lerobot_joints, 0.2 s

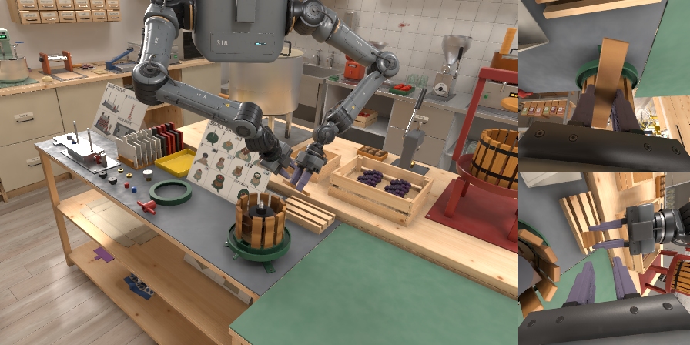R joints 60 15 -90 81 -54 12 120, 367 113 283, -35 61 -71, -35 62 71, 30. L joints 27 63 -85 115 -12 -20 33, 310 167 188, 29 -51 -81, 93 36 10, 29. Torso joints 747. Base. Camera 1358 -256 817, -86 23 -46, 23 97 5
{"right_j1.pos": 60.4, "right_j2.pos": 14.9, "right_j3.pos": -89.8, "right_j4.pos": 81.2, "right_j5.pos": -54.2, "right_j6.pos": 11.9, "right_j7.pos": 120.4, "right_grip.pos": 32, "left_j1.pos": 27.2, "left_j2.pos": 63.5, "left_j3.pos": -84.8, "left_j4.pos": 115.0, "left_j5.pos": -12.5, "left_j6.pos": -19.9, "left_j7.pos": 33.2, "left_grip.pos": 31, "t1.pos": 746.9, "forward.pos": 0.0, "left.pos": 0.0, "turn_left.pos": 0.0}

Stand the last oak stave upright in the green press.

{"right_j1.pos": 60.5, "right_j2.pos": 14.9, "right_j3.pos": -89.8, "right_j4.pos": 81.1, "right_j5.pos": -54.2, "right_j6.pos": 12.0, "right_j7.pos": 120.1, "right_grip.pos": 32, "left_j1.pos": 27.2, "left_j2.pos": 67.2, "left_j3.pos": -83.9, "left_j4.pos": 116.1, "left_j5.pos": -7.2, "left_j6.pos": -11.7, "left_j7.pos": 42.0, "left_grip.pos": 0, "t1.pos": 746.6, "forward.pos": 0.0, "left.pos": -0.2, "turn_left.pos": 0.0}
